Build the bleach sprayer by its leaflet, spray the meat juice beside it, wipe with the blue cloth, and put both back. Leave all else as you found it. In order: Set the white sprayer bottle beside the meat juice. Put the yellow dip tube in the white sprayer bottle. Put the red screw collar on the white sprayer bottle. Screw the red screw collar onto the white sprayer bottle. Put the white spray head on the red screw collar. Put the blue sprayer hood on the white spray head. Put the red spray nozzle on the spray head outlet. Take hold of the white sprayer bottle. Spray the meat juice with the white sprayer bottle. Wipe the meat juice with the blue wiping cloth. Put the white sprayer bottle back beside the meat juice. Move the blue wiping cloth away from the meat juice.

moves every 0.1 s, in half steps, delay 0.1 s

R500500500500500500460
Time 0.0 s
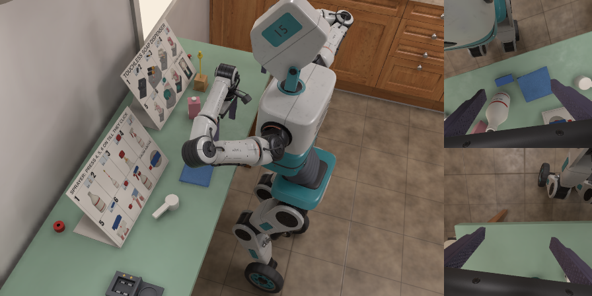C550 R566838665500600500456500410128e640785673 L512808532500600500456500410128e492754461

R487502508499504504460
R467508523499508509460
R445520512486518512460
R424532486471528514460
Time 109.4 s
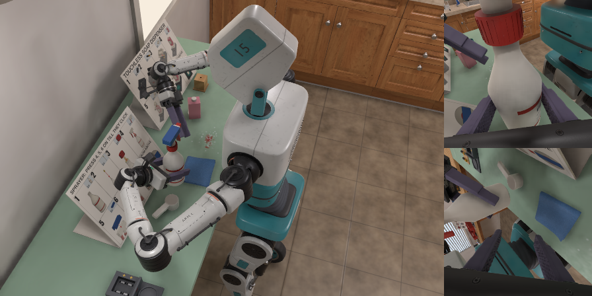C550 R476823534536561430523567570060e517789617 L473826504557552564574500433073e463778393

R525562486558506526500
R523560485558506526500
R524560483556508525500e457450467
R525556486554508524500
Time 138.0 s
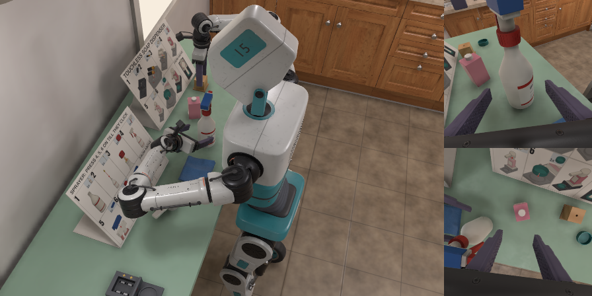C550 R489809602499600499519501598061e554763635 L489841558548551571583500444106e444786438

hold
hold
hold
hold
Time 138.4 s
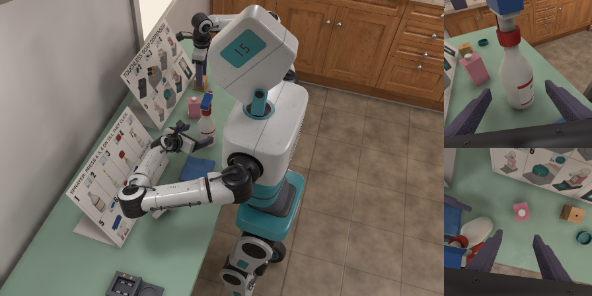C550 R489809602499600499519501598061e554763635 L489841558548551571583500444106e444786438

done
